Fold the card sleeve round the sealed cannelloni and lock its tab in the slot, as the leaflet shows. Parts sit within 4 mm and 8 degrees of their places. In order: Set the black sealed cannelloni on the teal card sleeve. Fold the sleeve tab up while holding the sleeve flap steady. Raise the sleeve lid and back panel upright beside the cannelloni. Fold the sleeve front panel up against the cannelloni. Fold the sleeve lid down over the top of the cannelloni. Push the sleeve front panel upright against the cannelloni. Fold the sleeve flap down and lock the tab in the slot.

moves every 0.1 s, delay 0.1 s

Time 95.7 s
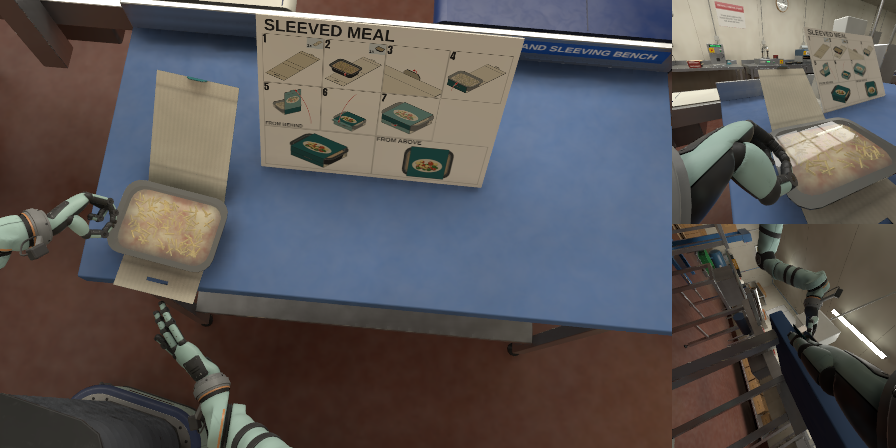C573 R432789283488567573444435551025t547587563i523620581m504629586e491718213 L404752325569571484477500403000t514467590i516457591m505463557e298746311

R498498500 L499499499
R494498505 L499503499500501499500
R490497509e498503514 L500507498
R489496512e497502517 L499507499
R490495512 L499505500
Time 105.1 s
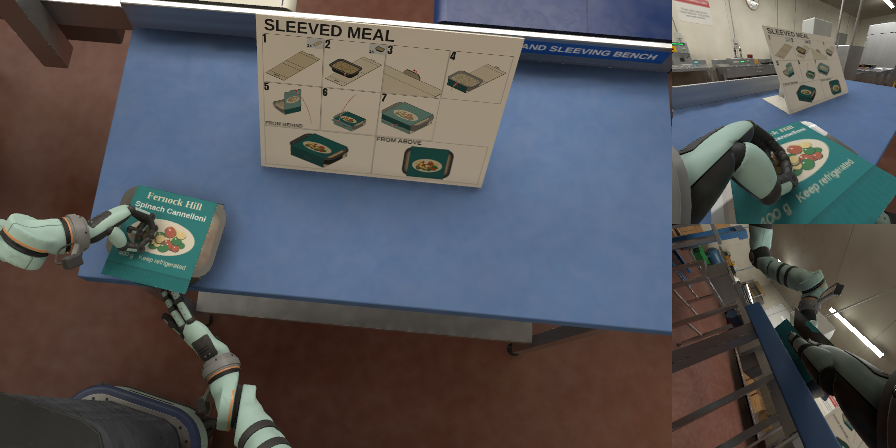C573 R438776290488568573444435551025t547587563i523620581m504628587e491714202 L422751317565571472460500408000t515467589i516457591m506463557e312740313

Rm499497503e500516490
Rm499500499e500516489 Le499498501
Re500516488
R498498500m499503496e499519488 L499498500
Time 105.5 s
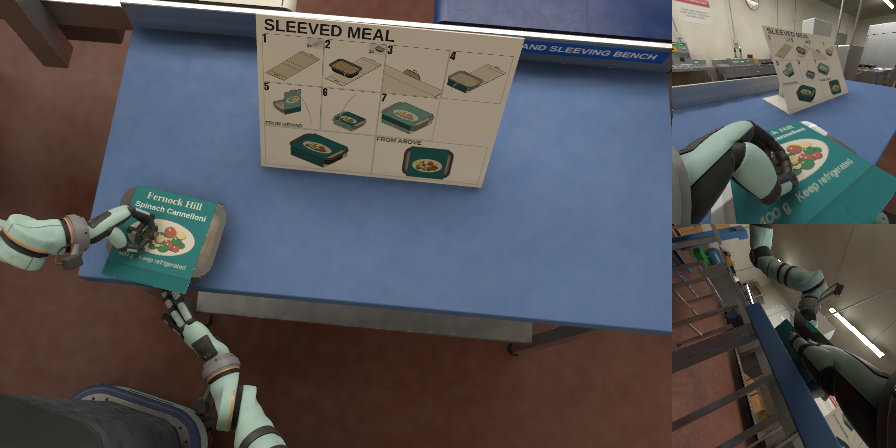C573 R438776290488568573444435551024t547587563i523620581m504626589e491719197 L422751317565571472460500408000t515467589i516457591m506463557e312740313

Re498523486
Re497525484
Re495529483
Re492536481
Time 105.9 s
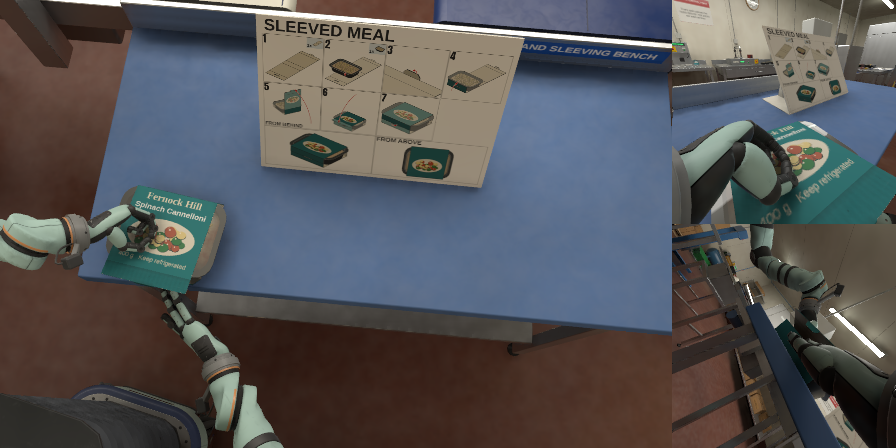C573 R438776290488568573444435551025t547587563i523620581m503629586e490728191 L422751317565571471460500408000t515467589i516457591m506463557e311740313

Rm500501499e489539481
R497498496e486539480 L499497500
R494498487 L499495501
R488495481500498500500e485523477 L499494503
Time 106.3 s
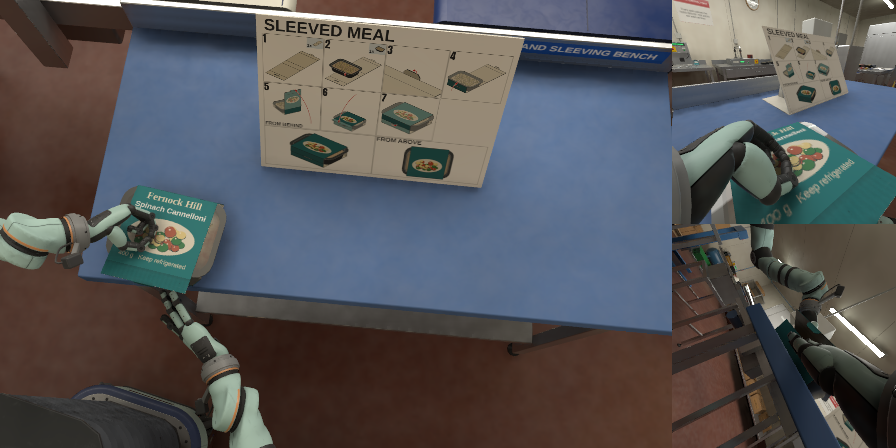C573 R437776289488568573445435551025t547587563i523620581m504629585e485743182 L422751318565571471460500408000t515467589i516457591m506463557e312739313

R489493482497498498500e473542473 L500493504
R494490487493500495500m500499501e477536482 L500492505
R496484491489501493500e493513500 L500492505
R497481495486501492500 L500493505
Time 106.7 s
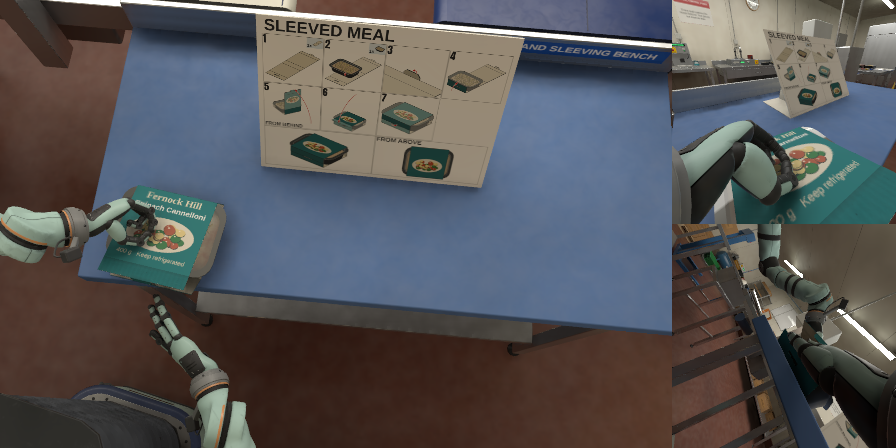C573 R434772282491575566440444557025t547587563i523620581m503629585e477756172 L422748320565571471460500408000t515467589i516457591m506463557e312737313

R498481497487501493500e518477518 L500494504
R499482497489500494500e532430523 L500495502
R498488497492499495500e528425521 L499496500
R498495498e511462512
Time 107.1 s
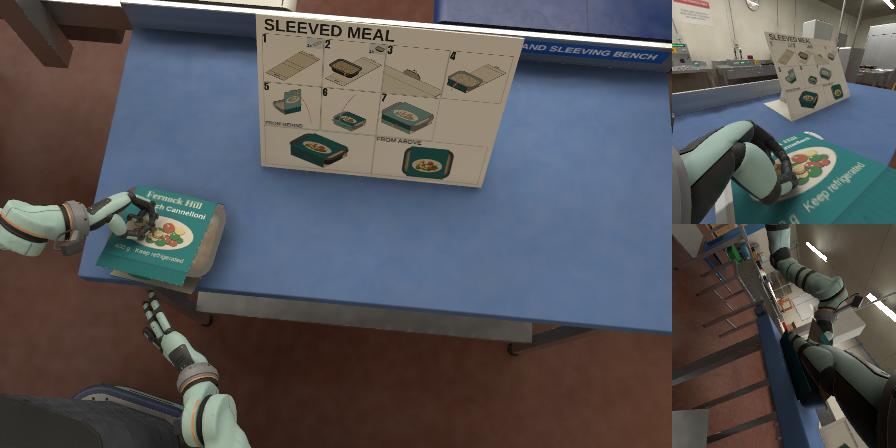C573 R434766280499585553436459565025t547587563i523620581m503629586e485741178 L423747321565571471460500408000t515467589i516457591m506463557e313736314

Re502490505
hold
hold
R502498506500501500500e501507506 L498491498
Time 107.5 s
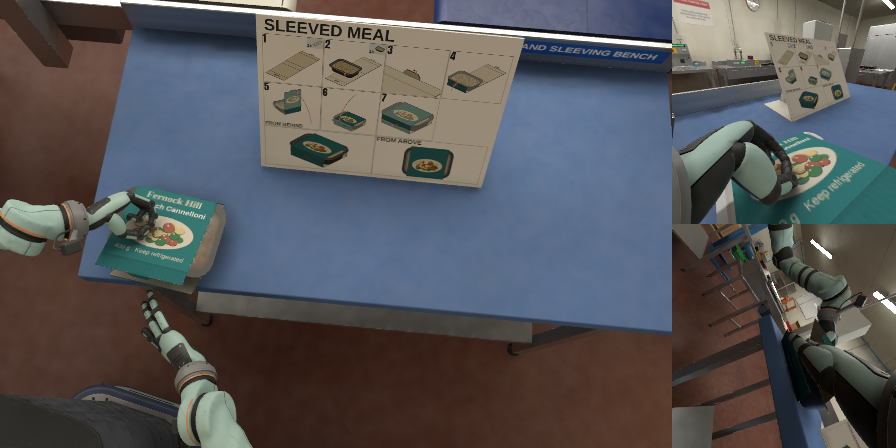C573 R434766280499586551435460565025t547587563i523620581m503629586e487732180 L423746321565571472460500408000t515467589i516457591m506463557e313736314

R505499514e501514512 L498482497
R506501516e500517514 L498478497
R505502514e499518513 L498477497
R502502511e498517512 L499478498
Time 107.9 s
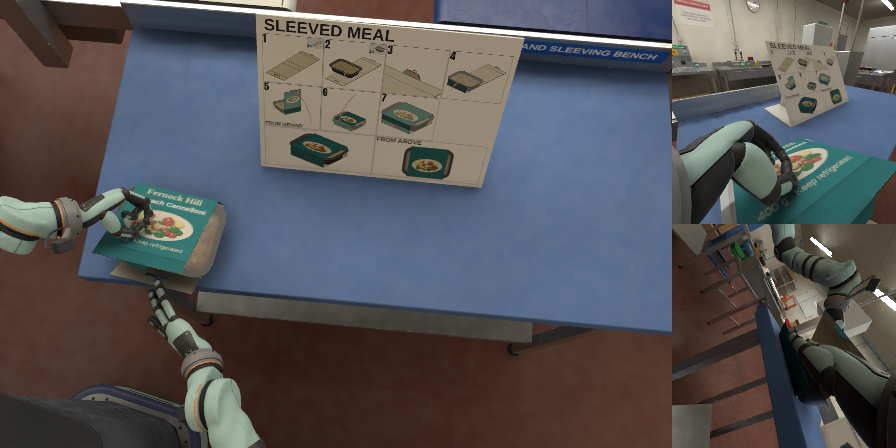C573 R437767286499586551436460566025t547587563i523620581m503629586e488736184 L422740321565571472460500408000t515467589i516457591m506463557e313732314

R500502508e498514509 L499482499
R500500506e498512507 L498489500
R500499505e498511506 L498496500
R499498504e498511506
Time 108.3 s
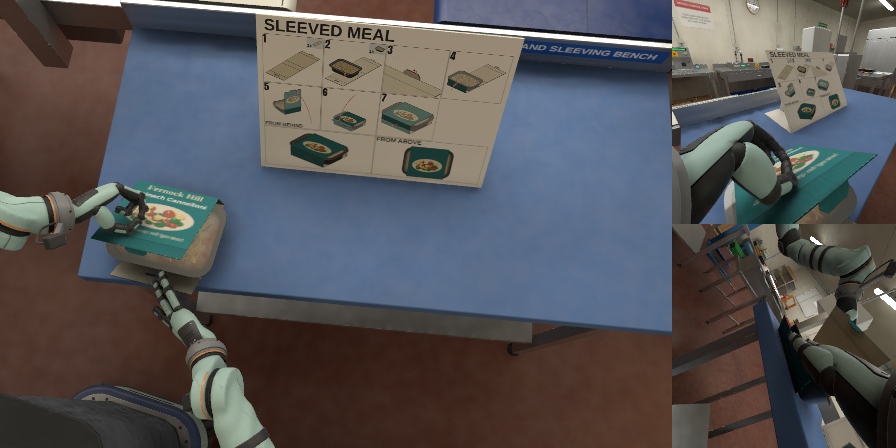C573 R438768290500586551436460566025t547587563i523620581m504629586e487742188 L422734321565571472460500408000t515467589i516457591m506463557e314728315

R499498504e498510506
R499499505e498510506
R499498504500500500500e498509506
R499498502e498507505
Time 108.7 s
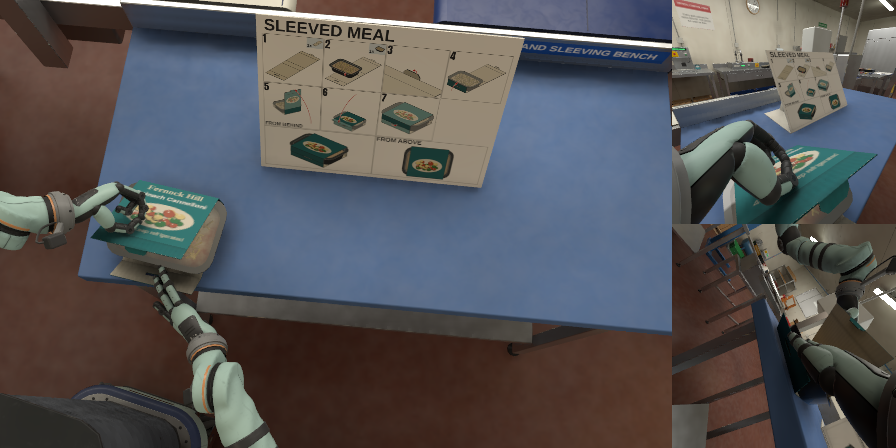C573 R438768292499586552436460566025t547587563i523620581m505629586e486747190 L422734321565571472460500408000t515467589i516457591m506463557e314728315

Re499503503
Rm498500500
hold
hold
R499498501
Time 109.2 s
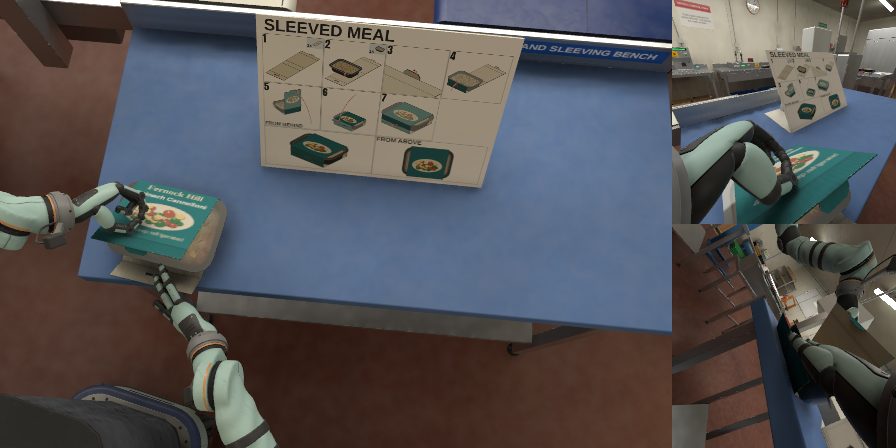C573 R438768292499586552436460565025t547587563i523620581m504628586e485748190 L422734321565571472460500408000t515467589i516457591m506463557e314728315

Rm498501500e498507503
L498501498
L498505496
Re498505501 L498510493
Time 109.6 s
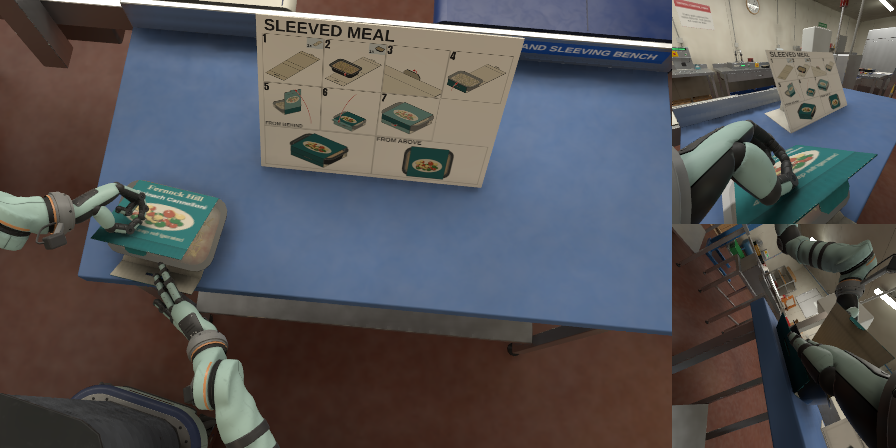C573 R438768293499586552436460565026t547587563i523620581m503629585e485750191 L422734320565571472460500408000t515467589i516457591m506463557e314728315

R499498498m499499501 L497514492
R499499498 L497515492
Rm500501499 L497515493
Rm501500500 L498514495
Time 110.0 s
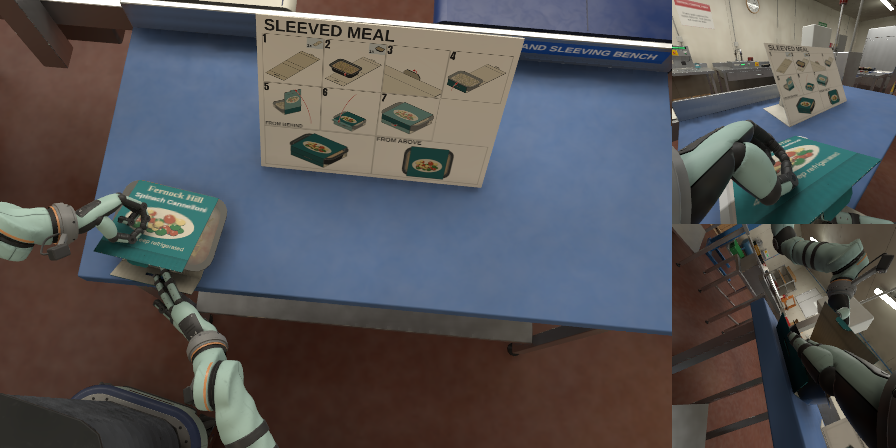C573 R438768292499586552436460566025t547587563i523620581m503629586e484751190 L422740318565571472460500408000t515467589i516457591m506463557e313732314

Rm501500500 L498513496
L498510497
L499509498
L499508498
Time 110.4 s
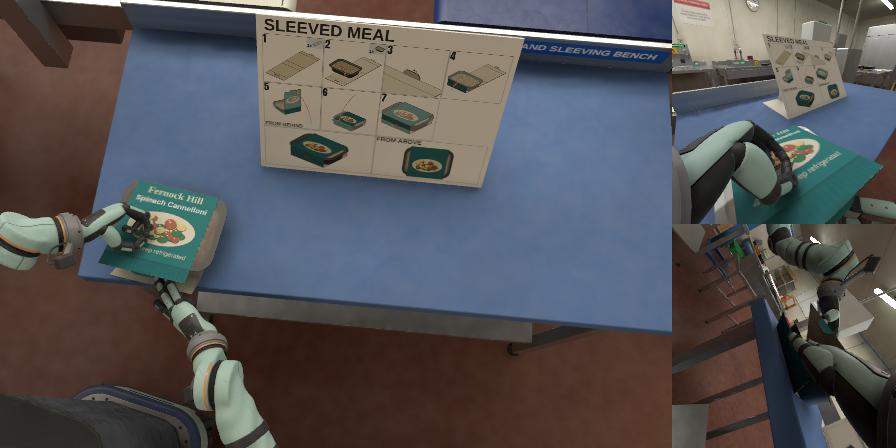C573 R438768292499586551436460566025t547587563i523620581m503629586e484751190 L421747316565571472460500408000t515467589i516457591m506463557e312736313

L499506499
L499503499
hold
hold
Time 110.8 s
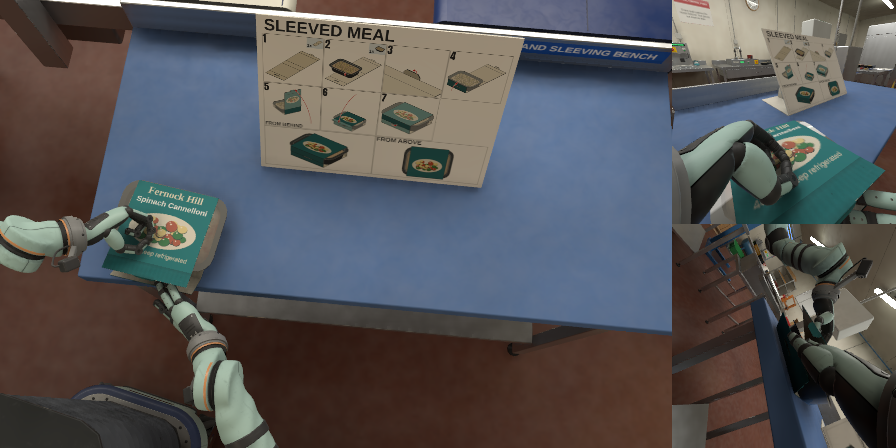C573 R438768292499586551436460566025t547587563i523620581m503629586e484751190 L421750316565571472460500408000t515467589i516457591m506463557e311739313

hold
R498498492
R496498485501500500500
R495501479504500502500
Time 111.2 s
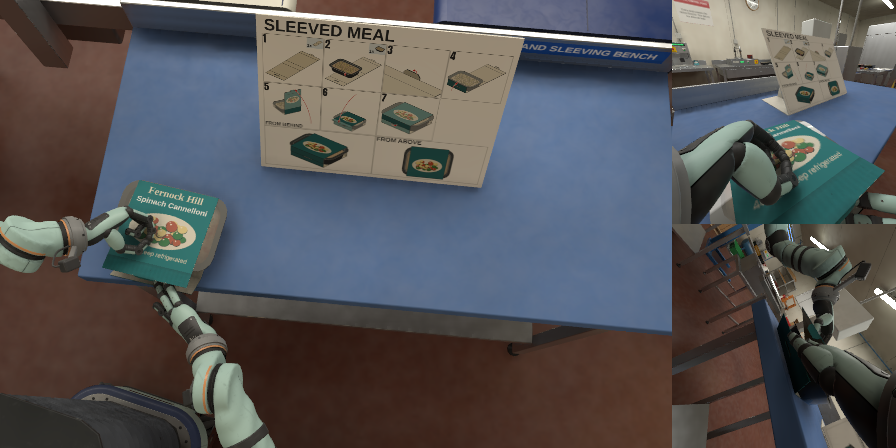C573 R437768290499586552436460566025t547587563i523620581m503629586e484751189 L421750316565571471460500408000t515467589i516457591m506463557e312739313

R495505476508500505500
R497512482511500506500
R499519492512500506500
R499522500511499507500
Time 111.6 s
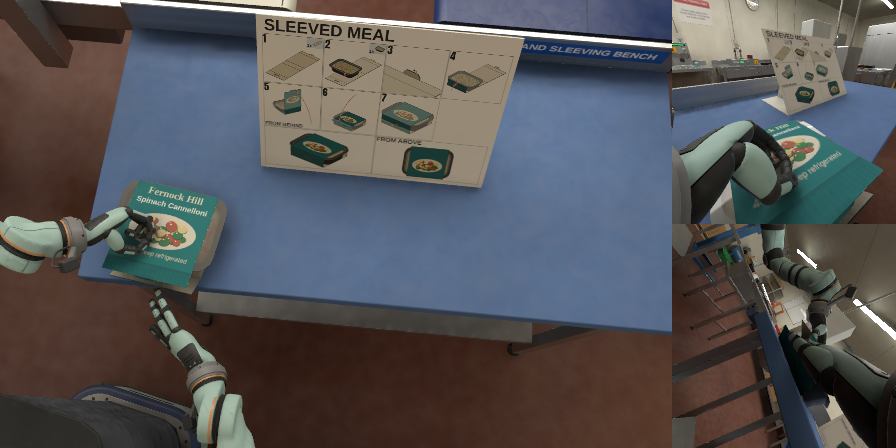C573 R436772283493578562439447559025t547587563i523620581m503629586e478755175 L421750316565571472460500408000t515467589i516457591m506463557e311739313

R500519505511500507500e496506498
R502512509508501504500e496510504
R503503511e496512509
R503496510501500501500e500507510
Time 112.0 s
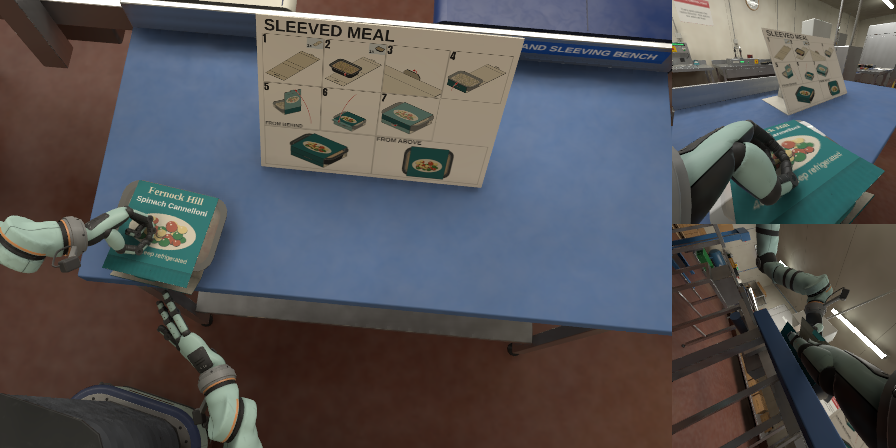C573 R436779286488568572444435551025t547587563i523620581m503629586e475759173 L422750316565571472460500408000t515467589i516457591m506463557e312739313

R503492508 L498499499
R502491507m500501499
R501493506
R500495503
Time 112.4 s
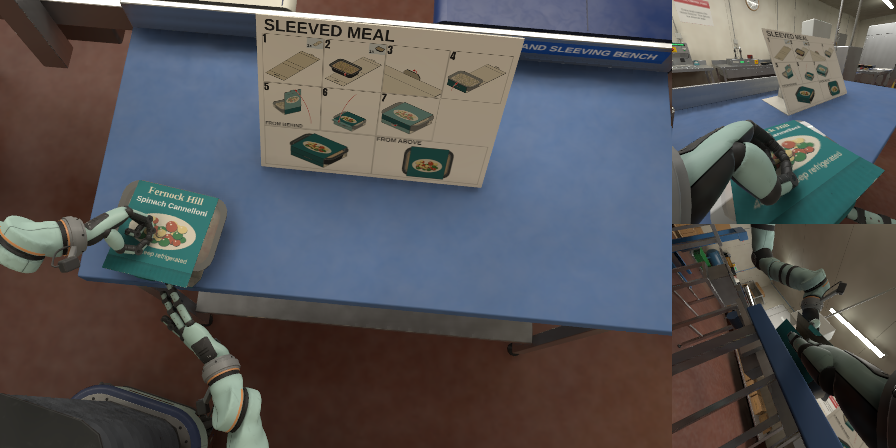C573 R438776290487568573444435551025t547587563i523620581m504629586e476760176 L421750316565571472460500408000t515467589i516457591m506463557e311739313

hold
Rm499500499
hold
L499499499
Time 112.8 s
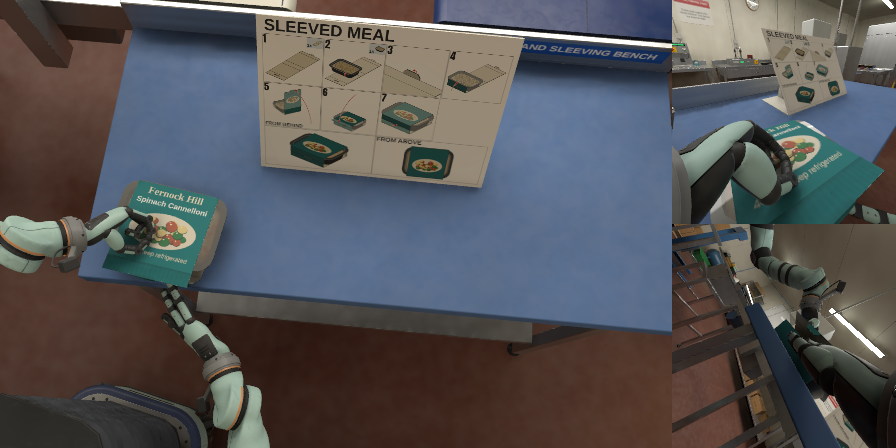C573 R438776290487567573444434551025t547587563i523620581m504629586e477760177 L421750316565571472460500408000t515467589i516457591m506463557e311739313

R500498502m499500499 L501501499
R500496505m499501497 L503503498
R500496506m499502497 L504505498
R501497506m499502496 L504505498
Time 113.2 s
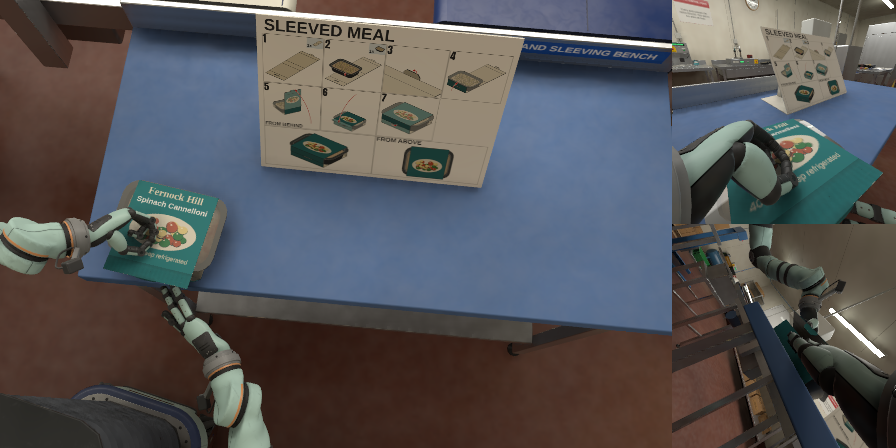C573 R438775292487567573444434551024t547587563i523620581m504627588e477760178 L423751316565571472460500408000t515467589i516457591m506463557e312739313

R501498506m499502495 L503505498
R500498504m498502495 L502505498
R500499502m498502495 L502505498t500499500
Rm498502495 L501504499
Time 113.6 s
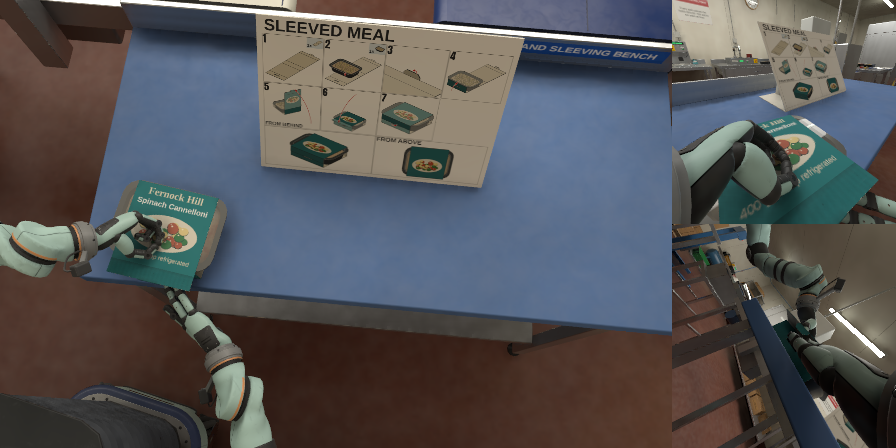C573 R439775294487567573444434551025t547587563i523620581m504628585e478760181 L424754315565571471460500408000t515467589i516457591m506463557e314741312

Rm498501497 L500503499t500496499i501504498
R499499499m499500499 L500504499t501490495i502509494
R498500492499500499500m499501500 Lt502485491i503514490m500500499
R496500483498500498500 Lt502483490i503516488m500500498
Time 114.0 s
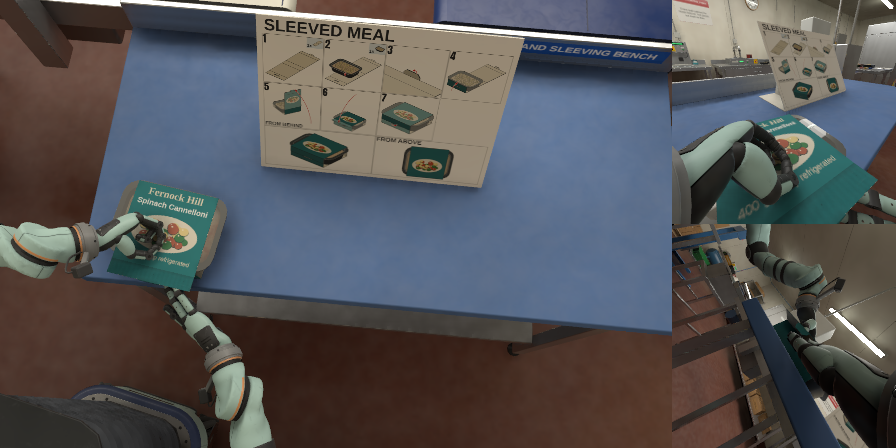C573 R439775294487568573444435551025t547587563i523620581m503629582e477760181 L424755315565571472460500408000t516467589i516458591m506463557e314742312

R494496477496500497500m501500503 L500503500i503515489
R493492476493500496500m501501501 Lm500500498
R492483482490500495500m501499503 Lm500500498
R492476491489500494500 Lm500500498
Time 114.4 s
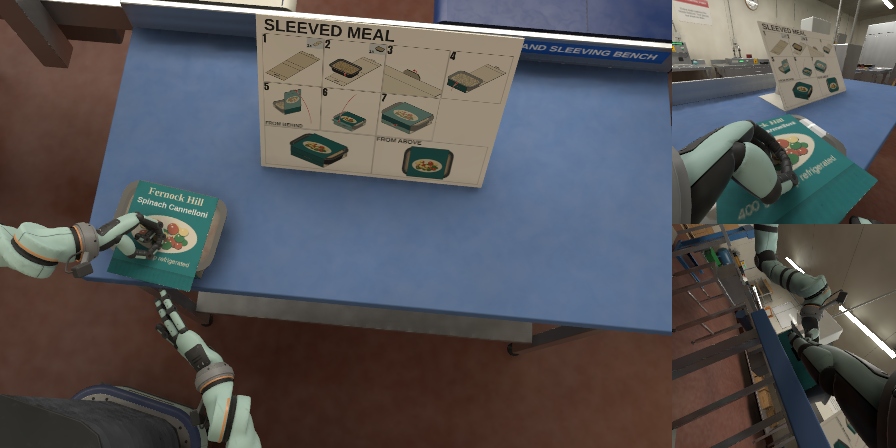C573 R436773284491574567441442556026t547587563i523620581m503631583e477756174 L424755315565571472460500408000t516466589i517459590m506463555e314742312

R494476503489500494500 Lm500499498
R497481512490500494500
R499488510
R500495503498500499500
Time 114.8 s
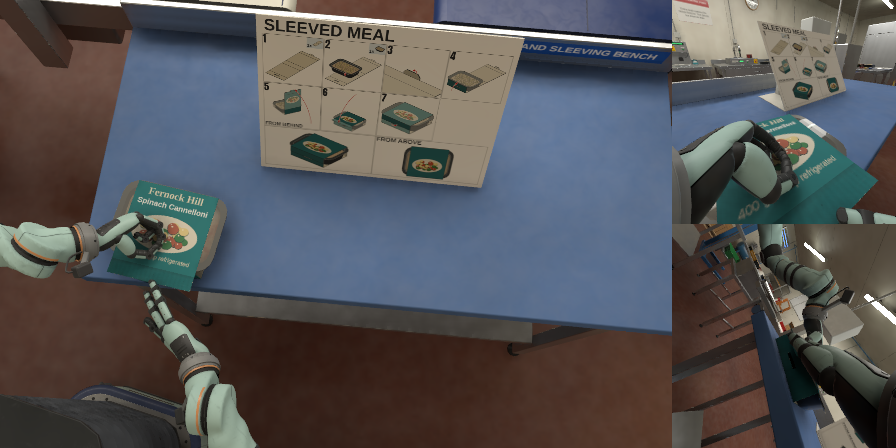C573 R435765286498584555437457564026t547587563i523620581m503629585e482753182 L425755315565571472460500408000t516466589i516459591m506462553e314742312

L500503499500500500500
hold
R499499500
R499500501
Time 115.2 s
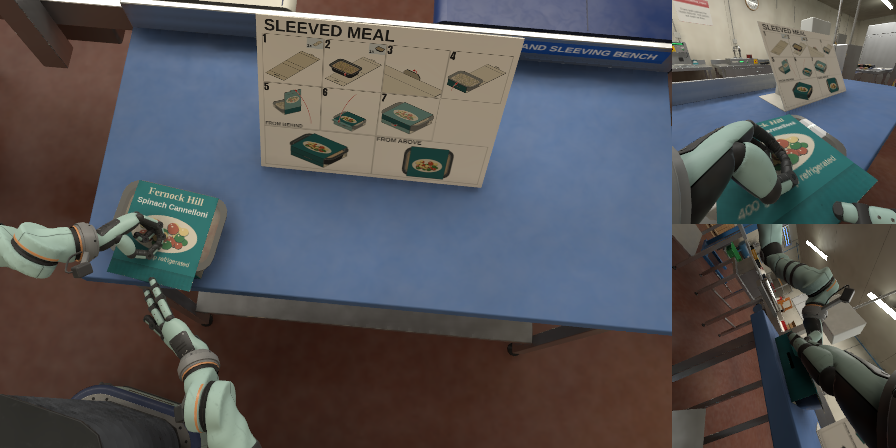C573 R435765286498584554437457565026t547587563i523620581m503629585e483751184 L425755315565570472460500408000t516466589i516459591m506462553e314742312

R497505503
R496510504e492518504
R497512502m500501499e490521501
R498512500m501500499e491516498
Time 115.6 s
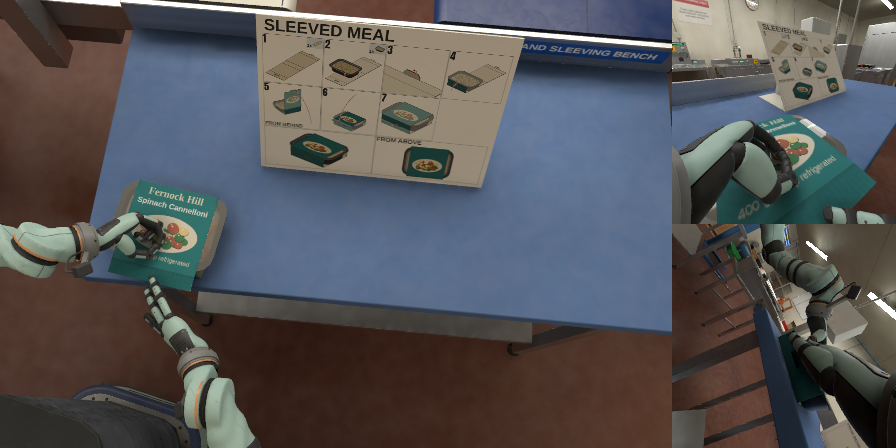C573 R434768287498584554437457564026t547587563i523620581m503631584e481755185 L425755315565571472460500408000t516466589i516459591m506462553e314742312

R499512501
R500511504
R501509506m504497504
R502505508m503497504
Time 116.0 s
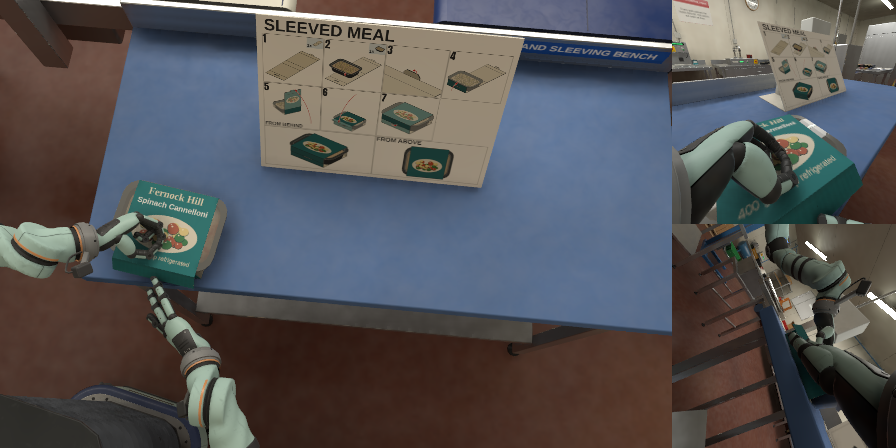C573 R434773288497584555437456564027t547587563i523620581m503632582e478761184 L425755315565570472460500408000t516466589i516459591m506462553e314742311

R502503508m502497503
R501501507m501497503 L500503500
R501499506m499498501 L500503501
R501499505m498499500
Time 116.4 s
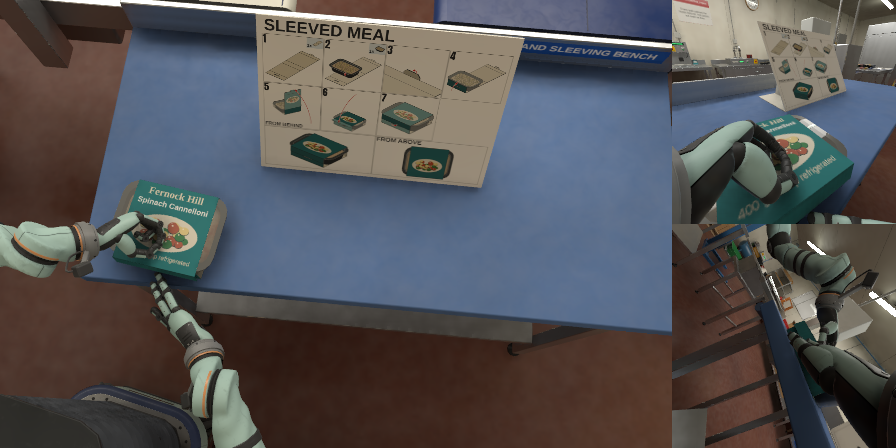C573 R435774291498584554437457564024t547587563i523620581m507627588e478762187 L425755315565570472460500408000t516466589i516459591m506462553e314742311

Rm498501498
Rm498503496
hold
hold
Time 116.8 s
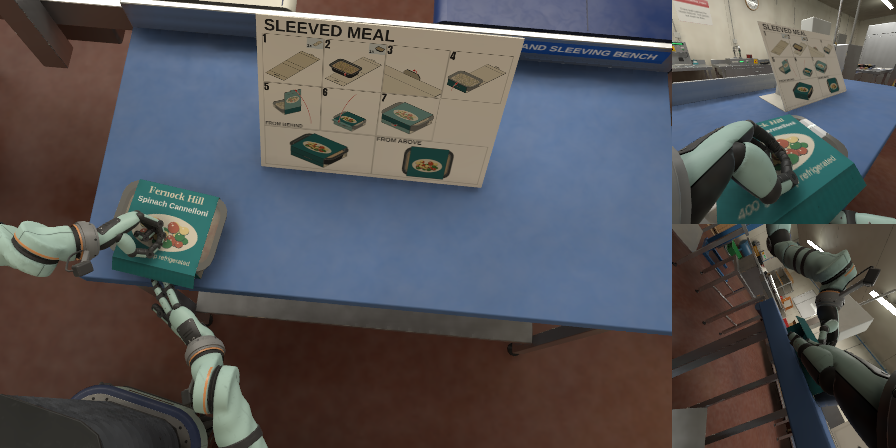C573 R435774292498584554437457564023t547587563i523620581m505625590e478762188 L425755315565570472460500408000t516466589i516459591m506462553e314742312

hold
Rm499503496
R500499501m499504495
R500499502
Rm499504494
Rm498504494
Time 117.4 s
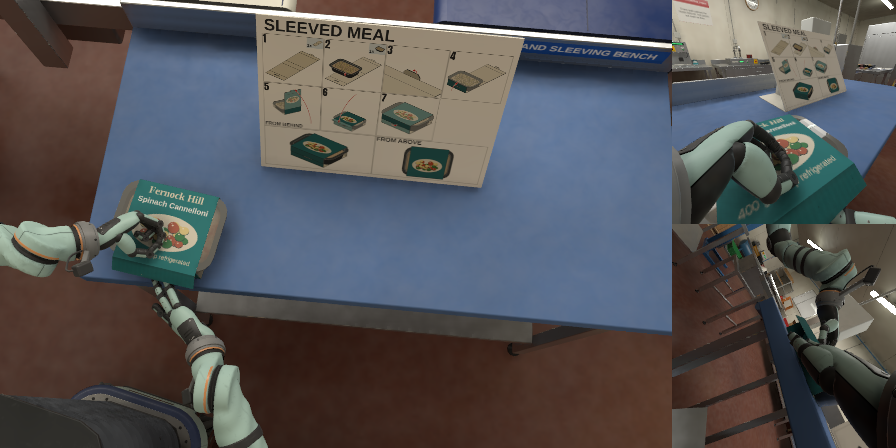C573 R435774292498584554437457564024t547587563i523620581m505626589e478762189 L425755315565570472460500408000t516466589i516459591m506462553e314742312

Rm497504493
Rm497504493
Rm497505492
Rm497505492
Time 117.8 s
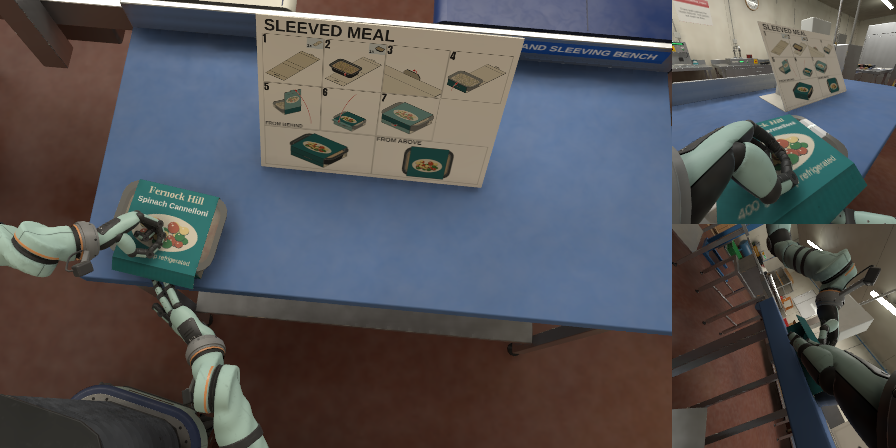C573 R435774292498584554437457564024t547587563i523620581m505626589e478762189 L425755315565570472460500408000t516466589i516459591m506462553e314742312

Rm497505492
Rm497505491
Rm497505490
Rm497506489
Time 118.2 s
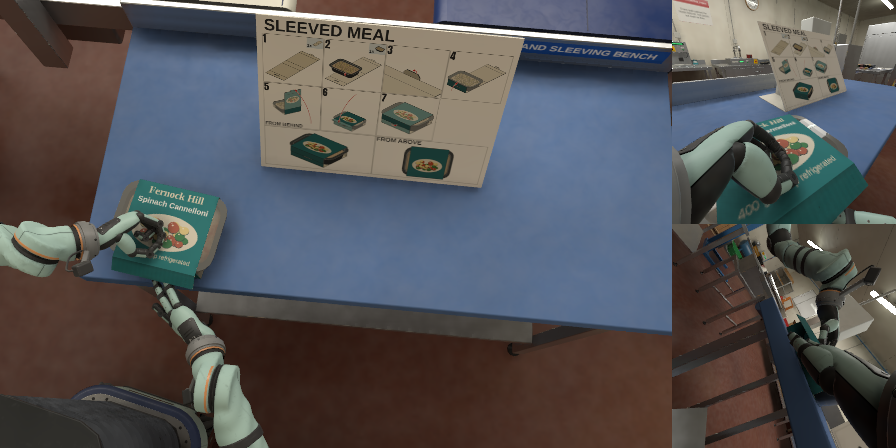C573 R435774292498584554436457564025t547587563i523620581m504628587e478762189 L425755315565570472460500408000t516466589i516459591m506462553e314742312

R499498501m497505489
Rm497504491
hold
Rm497504494
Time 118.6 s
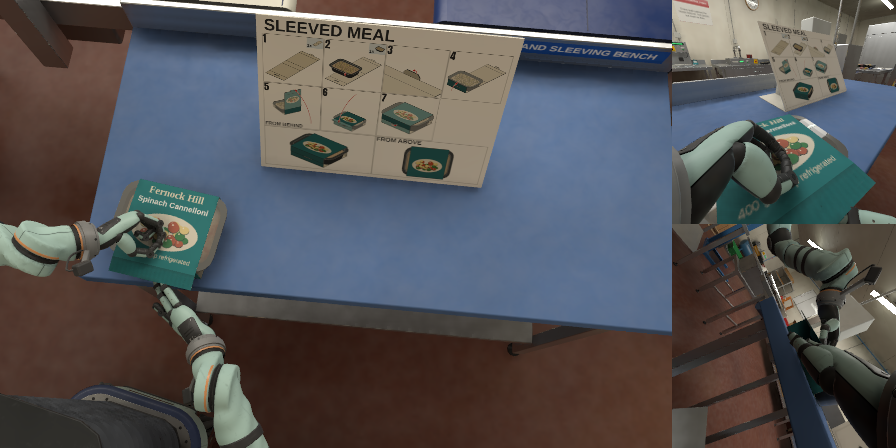C573 R435775293498584554436458564026t547587563i523620581m504630581e478762189 L425755316565570472460500408000t516466589i516459591m506462553e314742312

Rm497504495
Rm497504496
R500498499501500501500m497504497
R502500497503500502500
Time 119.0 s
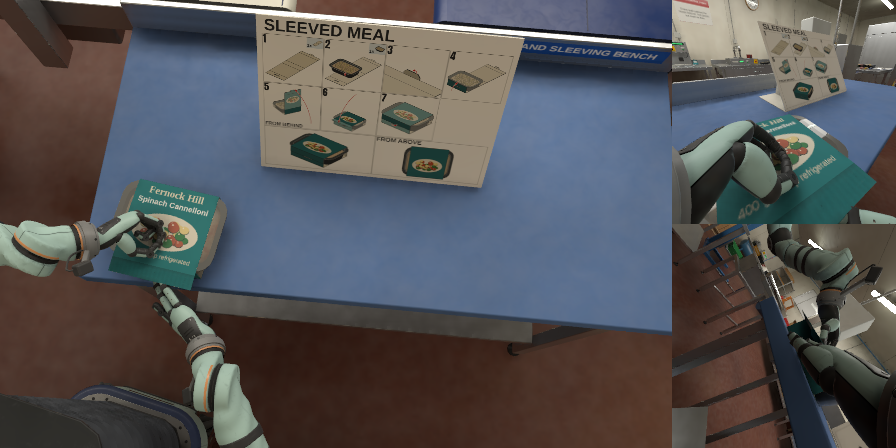C573 R435774293498584554436458564025t547587563i523620581m504629581e478762189 L425755316565571472460500408000t516466589i516459591m506462553e314742312

R505503494505500503500m497504497
R508504493507500505500
R510504495507500504500m501499503e497498483
R507503498505501502500m502498504e500497491
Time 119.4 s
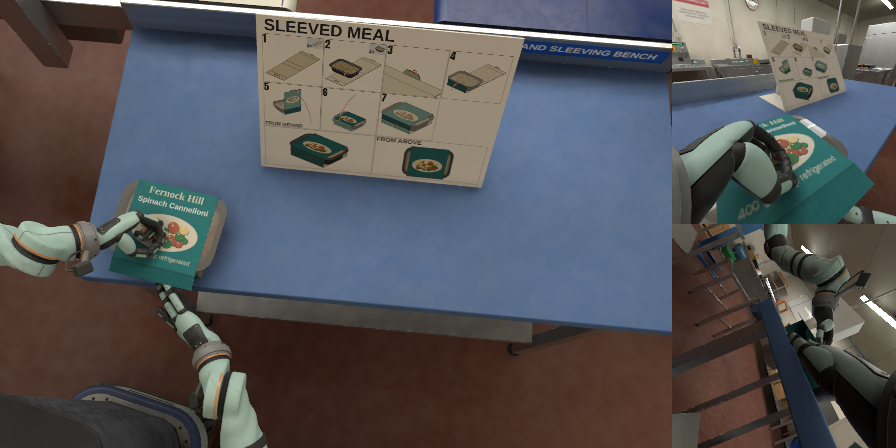C573 R437776291494580560438450561028t547587563i523620581m501634578e476762183 L425755315565570472460500408000t516466589i516459591m506462553e314742311

R502501500502501501500m502497505e500500498
Rm502496505e500501501
hold
hold
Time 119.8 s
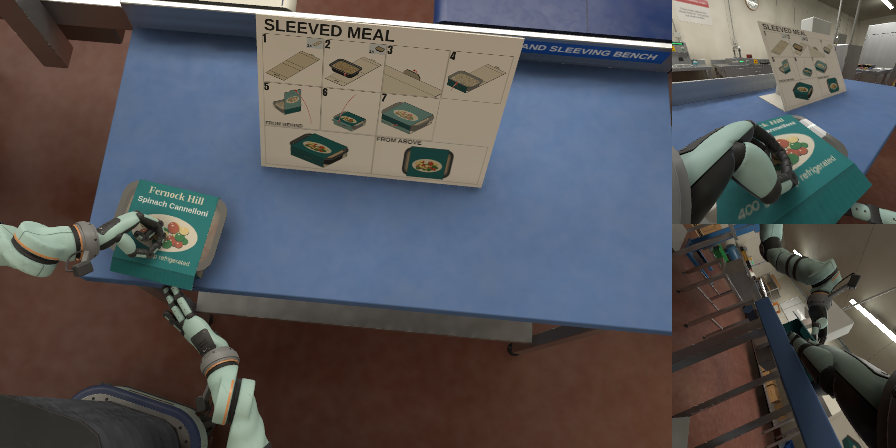C573 R439777290493577563440447559026t547587563i523620581m503631583e476762180 L425755315565570472460500408000t516466589i516459591m506462553e314742312

R496498488
R493495477
R492488479497500498500
R492482489495500497500
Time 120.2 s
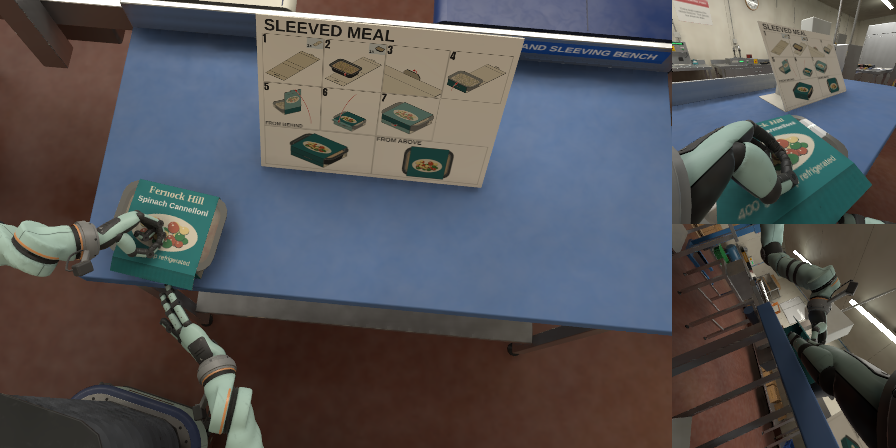C573 R438776285493577563440447559025t547587563i523620581m504629585e475761175 L425755316565570472460500408000t516466589i516459591m506462553e314742312

R492478499494499497500
R492479506494499497500
R494486511496500497500
R497494512498500498500
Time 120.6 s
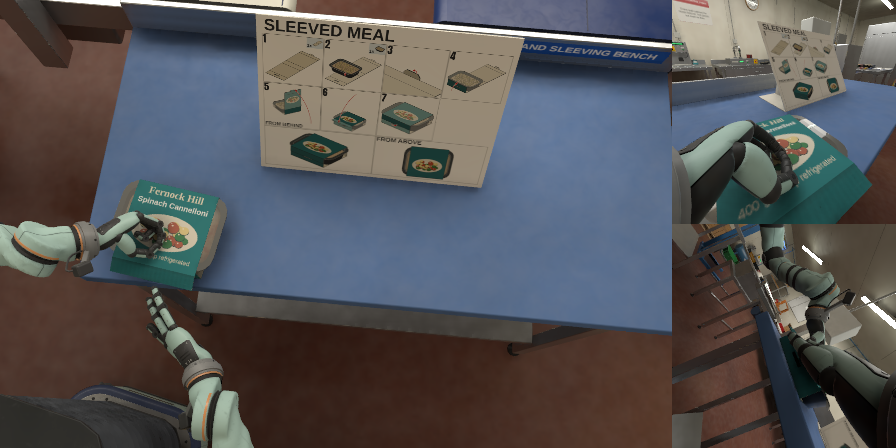C573 R435768284497583556437455563025t547587563i523620581m504629585e479757180 L425755315565570472460500408000t516466589i516459591m506462553e314742312

R498502509499500500500
R498506504e500502505
R499507502
R500506503m500499501
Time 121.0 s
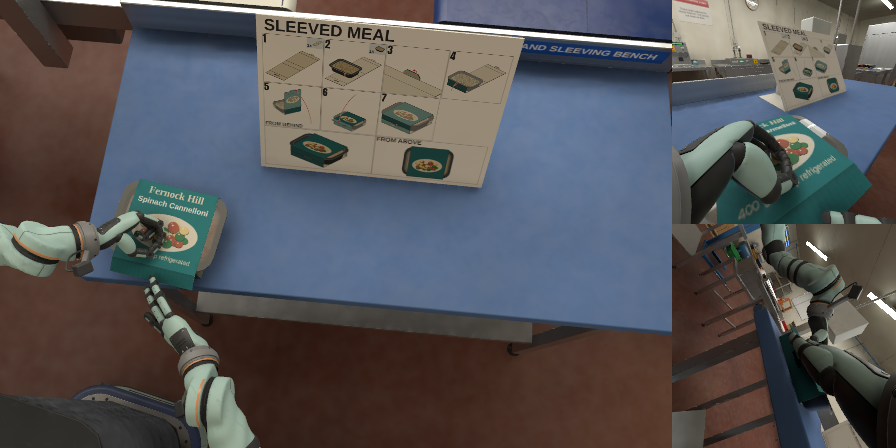C573 R434768287498584554437457564025t547587563i523620581m504629585e480758185 L425755315565570472460500408000t516466589i516459591m506462553e314742312

R500505504
R501505504
R501504504
R501503505
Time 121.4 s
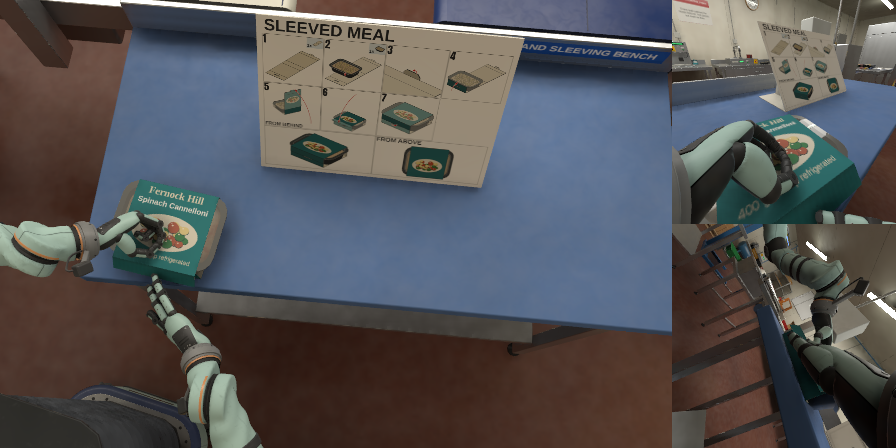C573 R434771289497584555437456564026t547587563i523620581m504629584e480759186 L425755315565570472460500408000t516466589i516459591m506462553e314742312

R500502505
R500501505
R501500504m499498503
R501499504
